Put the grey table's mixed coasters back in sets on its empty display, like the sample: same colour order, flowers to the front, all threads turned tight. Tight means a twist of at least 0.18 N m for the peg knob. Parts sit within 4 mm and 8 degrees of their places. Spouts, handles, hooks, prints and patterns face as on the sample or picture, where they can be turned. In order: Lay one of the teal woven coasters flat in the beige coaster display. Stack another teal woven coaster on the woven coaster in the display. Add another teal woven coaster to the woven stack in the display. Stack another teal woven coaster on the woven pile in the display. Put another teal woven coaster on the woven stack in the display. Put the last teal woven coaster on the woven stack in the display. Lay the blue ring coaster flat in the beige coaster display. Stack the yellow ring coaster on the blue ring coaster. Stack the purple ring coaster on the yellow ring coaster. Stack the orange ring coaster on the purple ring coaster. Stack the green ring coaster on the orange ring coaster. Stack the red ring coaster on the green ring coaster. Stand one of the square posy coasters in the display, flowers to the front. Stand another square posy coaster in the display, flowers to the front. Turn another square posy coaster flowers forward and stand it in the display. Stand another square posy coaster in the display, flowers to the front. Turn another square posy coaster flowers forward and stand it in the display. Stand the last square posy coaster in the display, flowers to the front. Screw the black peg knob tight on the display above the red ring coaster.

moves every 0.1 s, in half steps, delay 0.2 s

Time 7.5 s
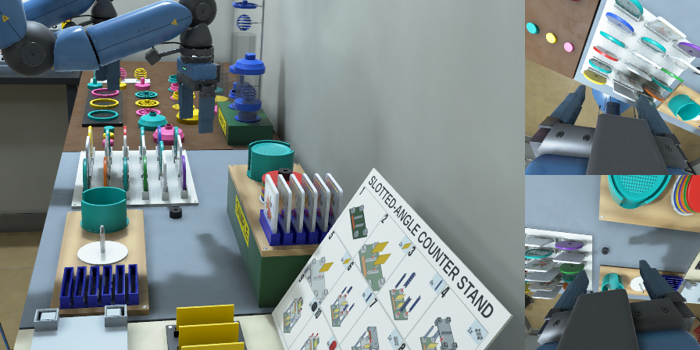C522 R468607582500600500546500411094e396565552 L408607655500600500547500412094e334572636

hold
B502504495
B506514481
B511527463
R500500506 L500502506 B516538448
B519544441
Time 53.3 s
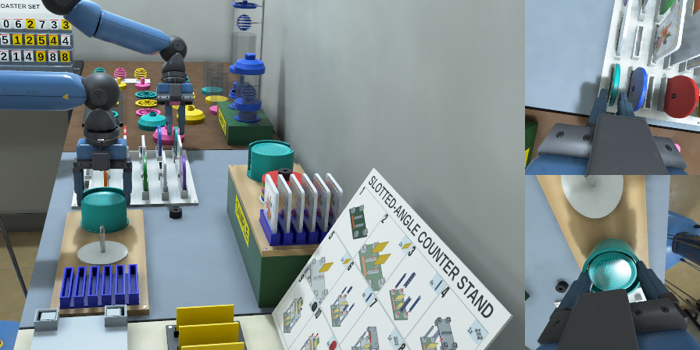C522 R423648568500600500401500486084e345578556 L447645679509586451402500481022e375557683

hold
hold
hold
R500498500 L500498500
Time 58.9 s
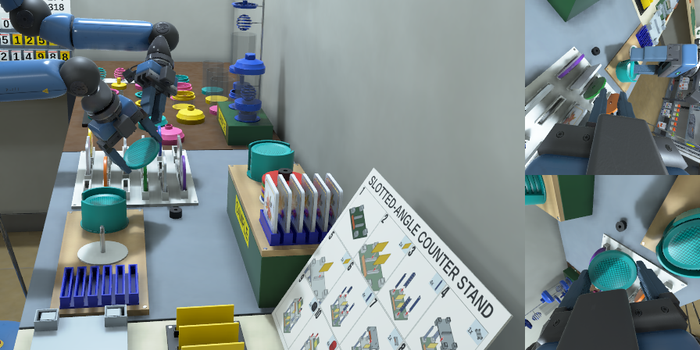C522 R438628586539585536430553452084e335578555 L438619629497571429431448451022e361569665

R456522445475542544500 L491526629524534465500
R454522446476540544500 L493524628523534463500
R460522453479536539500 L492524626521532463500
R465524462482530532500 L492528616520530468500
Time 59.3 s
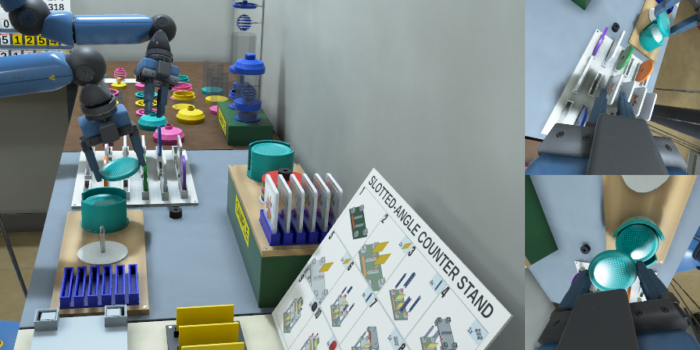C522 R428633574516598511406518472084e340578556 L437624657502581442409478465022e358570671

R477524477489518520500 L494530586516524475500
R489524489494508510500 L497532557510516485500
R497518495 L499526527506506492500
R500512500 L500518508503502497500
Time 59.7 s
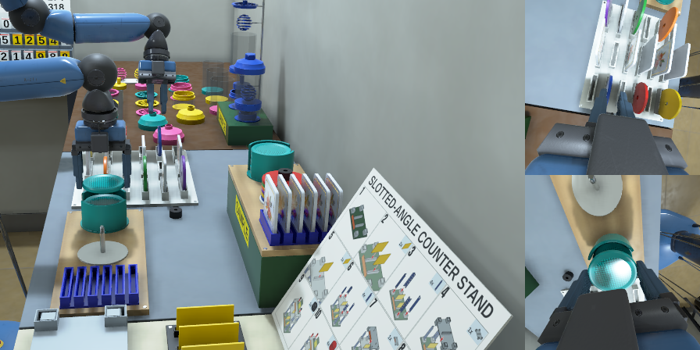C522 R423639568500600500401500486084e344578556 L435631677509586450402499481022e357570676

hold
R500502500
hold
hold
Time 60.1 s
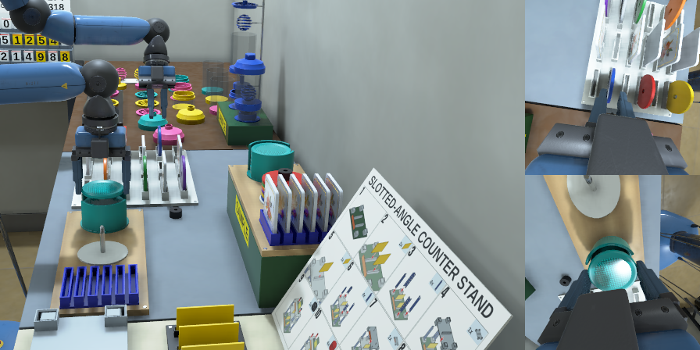C522 R423641568500600500401500486084e344578556 L435633678509587451402500481022e357570676

R502502499 L502512499
R502506499 L503528497
R502516499 L503544497
R501522498 L504554499
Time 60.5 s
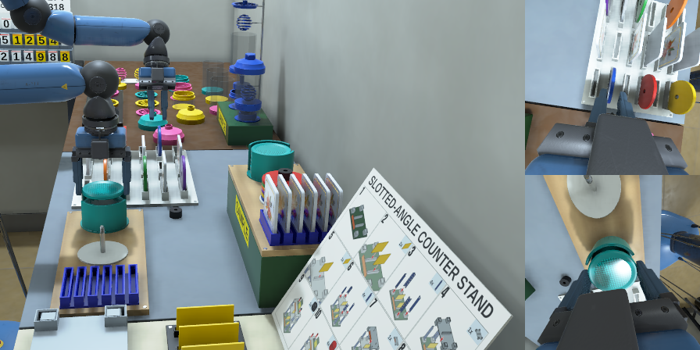C522 R423641568500600500401500486084e344578556 L436636677509587451402500481022e358569677

R499518498 L502544499
R500512500500500500511 L500524500500500500478
L498510501
hold
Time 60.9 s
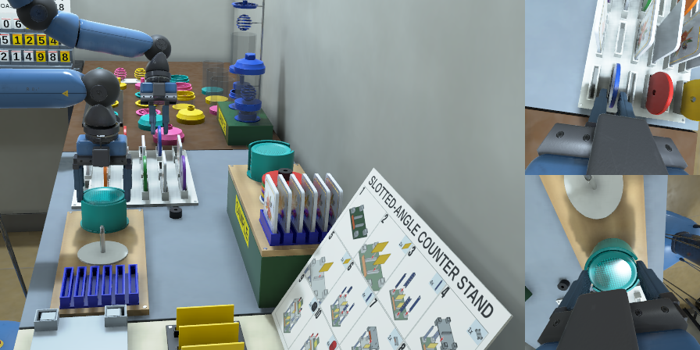C522 R423646568500600500401500486084e345578556 L436645677509586451402500482022e361567678

hold
R500500500
hold
hold
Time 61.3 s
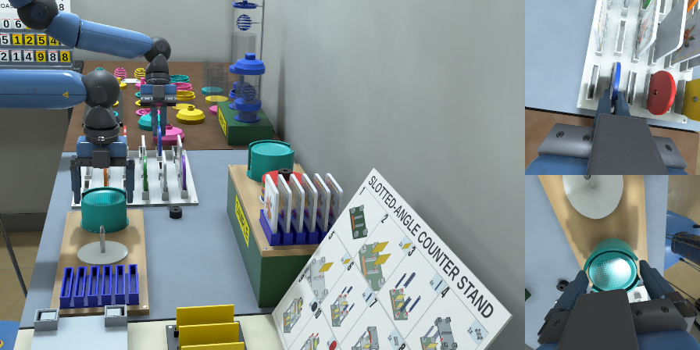C522 R423646568500600500401500486094e345578556 L436645677509587451402500482007e361567678

hold
R500498500 L500498500
R500486500 L500486500
R501474502501500498500 L499468498
R504460507504494493500 L499440498
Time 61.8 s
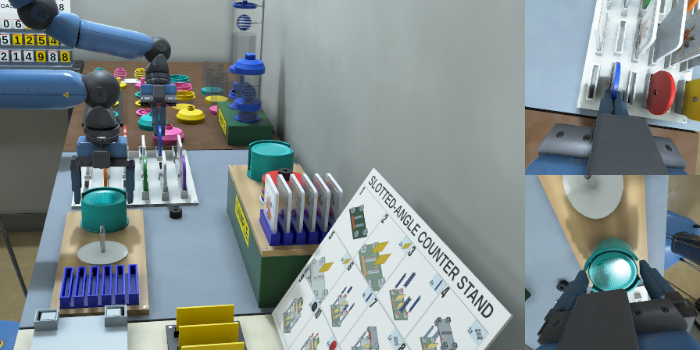C522 R424645568500600500401500486094e345578556 L436644677509587451402500481007e361568678

R510450514507486486500 L500416492498498501500
R514452521511480478500 L500416471496492507500
R518458528516474473500 L503434441490486517500
R523462531517472471500 L507462409484478525500
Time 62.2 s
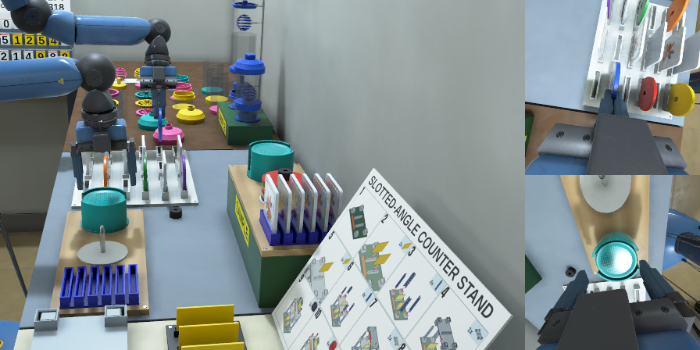C522 R426635571510599506403511477094e341578556 L436629675509586450402498479007e357570675

R523462531517472471500 L509486386481472530500
R523462531516470469500 L510496375480470532500
R521460532516470469500 L510496373480470534500
R519460532516472469500 L510496373480470534500
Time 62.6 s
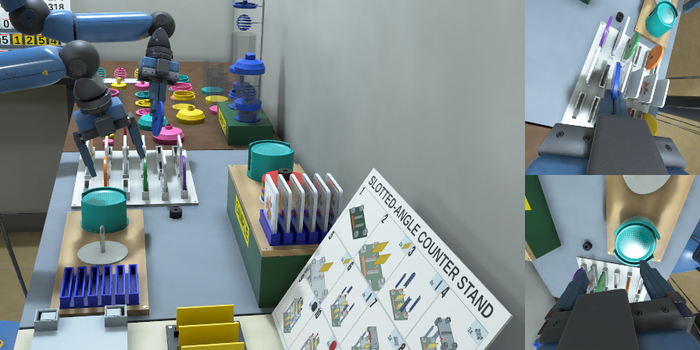C522 R430626578529593522416536459094e334578555 L438624651501581441411474462007e359569670

R518460535517472471500 L510496373478468533500
R519458534517472471500 L510496373478468533500
R519462532517472471500 L511494377480468532500
R518476530514476476500 L510494390483472529500
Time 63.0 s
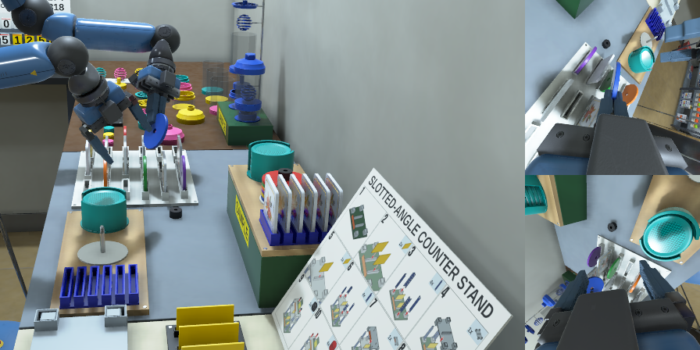C522 R435617585542581541437559449094e331577555 L440623623497570429432446450007e363568663

R518490528510484483500 L506492407486478524500
R517508526506492490500 L502488437490486515500
R517520524 L496488468493492506500
R513518517 L494490487
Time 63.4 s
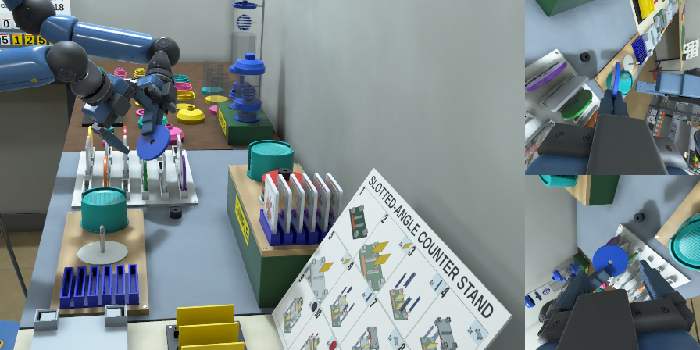C522 R439615592547571553453570447094e332577555 L441621603497562422452430447007e365567657

R509512510 L497492495
hold
hold
R500500500
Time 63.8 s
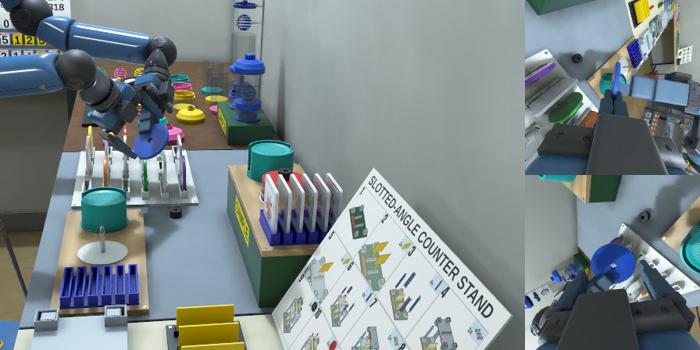C522 R441618594547571553453571447094e334578555 L440620601498561421453429447007e364567657

hold
hold
R501502502
R503506503500498500500
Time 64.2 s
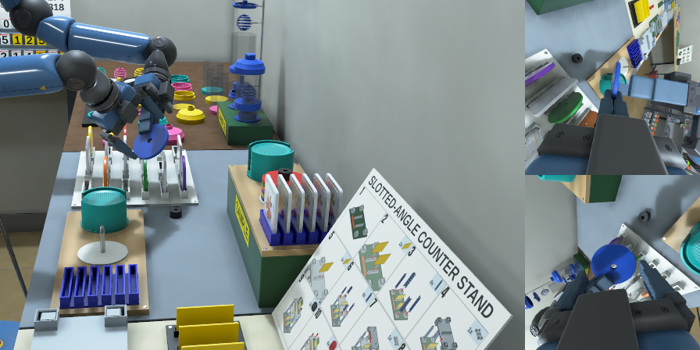C522 R441618594547571553453571447094e334578555 L440620601498561421453429447007e364567657

R508512506
R511516510
R511514510
R506510507500500500460
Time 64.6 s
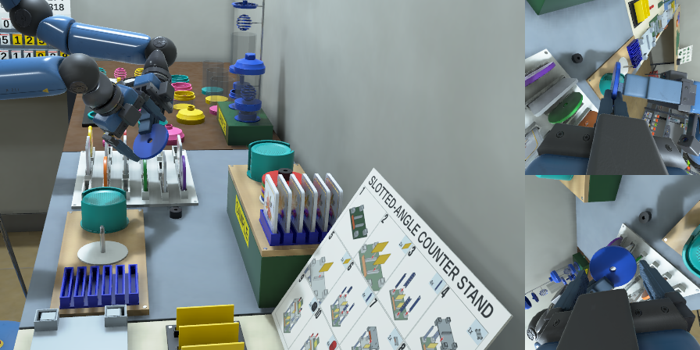C522 R443621596546571553454571447094e336578555 L440620601498561421453429447007e364567657

R501504504500500500460
R499500502500500500460
R500498500500500500460 L498498499
R500498500500500500490 L498500499500500500515
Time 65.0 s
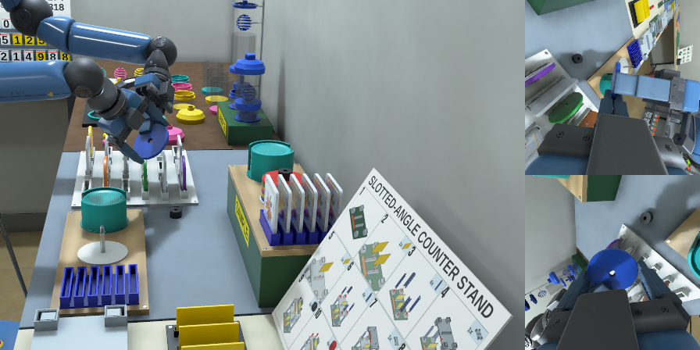C522 R444622597546571553454571446087e337578555 L440620601498561421453429447007e364567657

R500500500500500500490
R501500502500502500490
hold
R500500500500500500500
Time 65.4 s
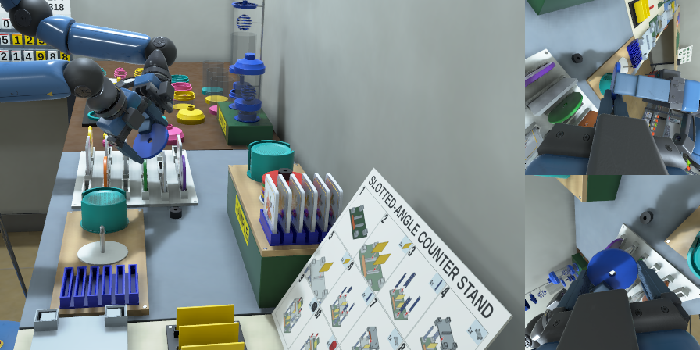C522 R444622597546571553454571447087e337578555 L440620601498561421453429447012e364567657

L500498500
L501496502
R499502496 L497488519502502499500
R498506486499502502500 L491482542503504497500
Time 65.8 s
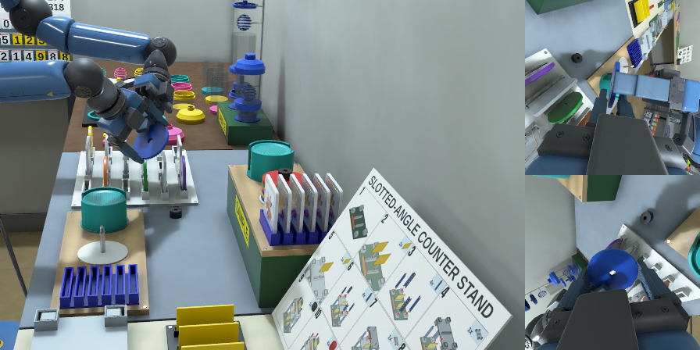C522 R444622597546571553454571447087e337578555 L440619601498561421453429447022e364567657

R494514462496508509500 L469486570507512488500
R489522435490516517500 L446496591513520478500
R481526406483526527500 L428510602517526471500
R475526384477534537500 L418518603518530468500
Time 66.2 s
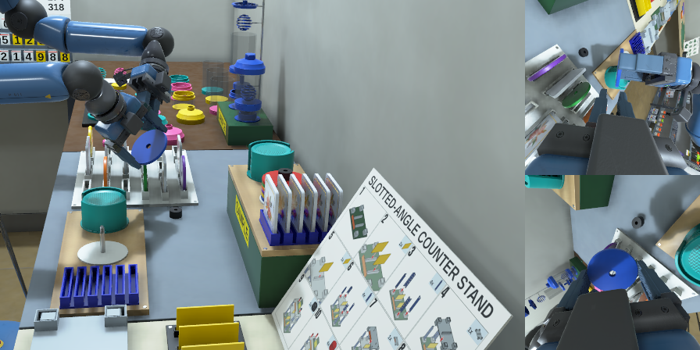C522 R443626588544576548446565447087e337578555 L434617616497566425443437447022e356571661

R472526373474538542500 L416522603520532466500
R472526371475540544500 L418524603520532466500
R472526371473540545500 L418524603520532468500
R472526373473538545500 L418524605520532468500
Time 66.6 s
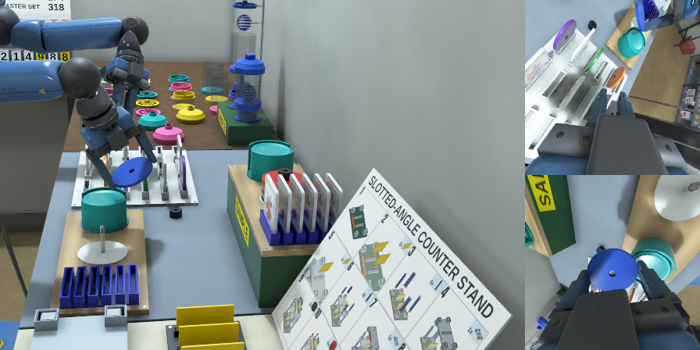C522 R437631562529593524417536458087e340578556 L416621639500576436418462456022e337577664

R474524387477534537500 L420524604520532466500
R476524409479528530500 L421524600520532468500
R483524444487518520500 L436528579518524474500
R493524475494508510500 L455532558512518482500
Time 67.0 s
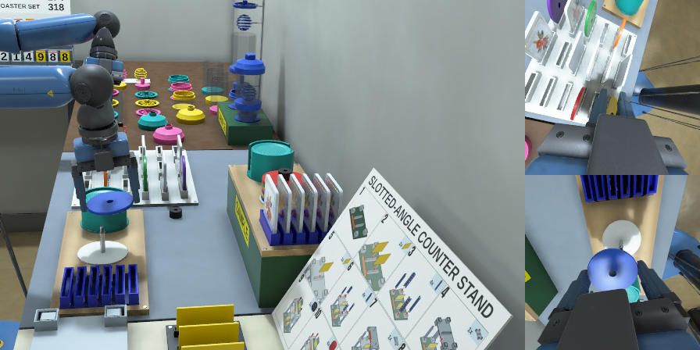C522 R431637538504600503403505477087e350578554 L399626661506584447404490473022e321578662

R500520492497502503500 L477530531508510490500
R501512498 L494524510
L501514502
hold
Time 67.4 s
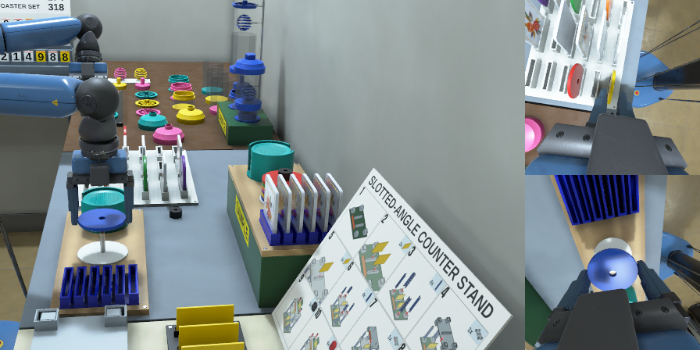C522 R430641535500600500402500481087e352577553 L392632669510587451402500481022e317578659

hold
R500500500
L499500498
R500504500 L500508500
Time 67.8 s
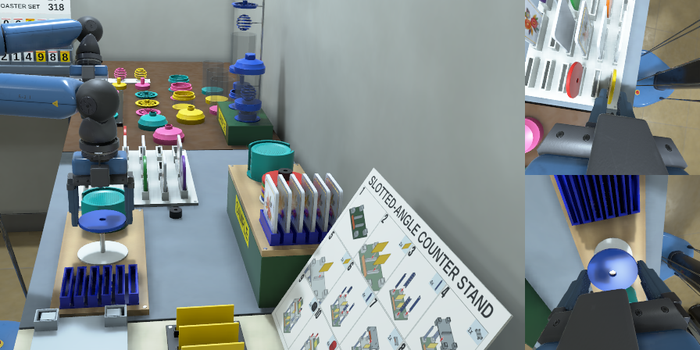C522 R430642535500600500402500481087e352577553 L393633669510587451402500481022e317578659

R500512500 L500518500
R498526501 L500530500
R498540501 L501540502
R500552500 L501542502
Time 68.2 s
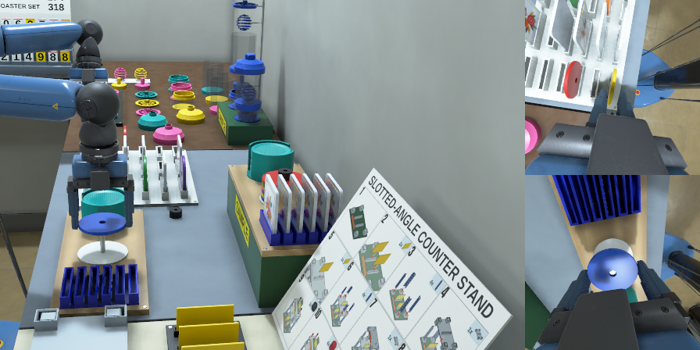C522 R430645535500600500402500481087e352577553 L393637669510587451402500481022e317578659

R500554500 L500536500
R500540500 L500524500
R500522500500500500510 L500514500500500500478
R500508500
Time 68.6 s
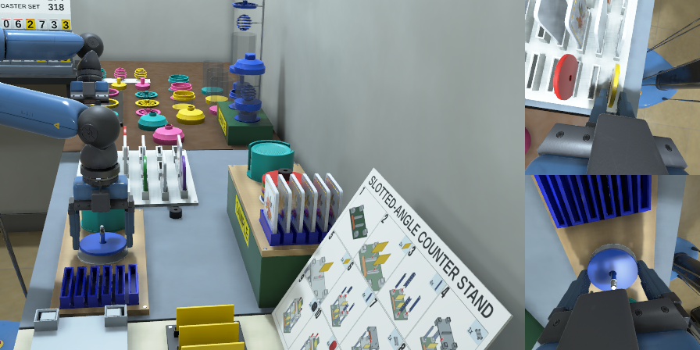C522 R430656535500600500402500481087e354577553 L393645669510587451402500481022e318578660

hold
hold
R498500501 L500500500
hold
